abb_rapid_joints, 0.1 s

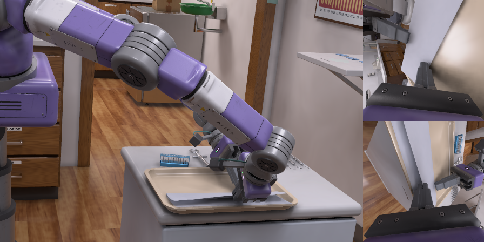R joints 42 84 27 41 -5 68 -31, 544 -275 821, 7 70 -71, 2 71 71, 1. L joints -3 105 21 34 22 33 -12, 587 -190 803, 17 -77 -61, -13 60 -79, 0. Torso joints 324. Camera 39 -1381 1308, 29 92 -26, 96 -28 9
T_ROB_R: MoveAbsJ [41.8,84.0,27.4,41.2,-5.4,67.7,-31.5], vmax, fine, tool0;
T_ROB_R: g_MoveTo 1.5;
T_ROB_L: MoveAbsJ [-3.0,105.3,20.6,34.2,22.3,33.1,-12.0], vmax, fine, tool0;
T_ROB_L: g_MoveTo 0.0;
Set_torso [324.1];

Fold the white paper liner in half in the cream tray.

T_ROB_R: MoveAbsJ [41.8,84.1,27.4,41.1,-5.4,67.9,-31.5], vmax, fine, tool0;
T_ROB_R: g_MoveTo 0.0;
T_ROB_L: MoveAbsJ [-3.8,105.2,20.4,34.2,22.4,32.8,-11.2], vmax, fine, tool0;
T_ROB_L: g_MoveTo 0.2;
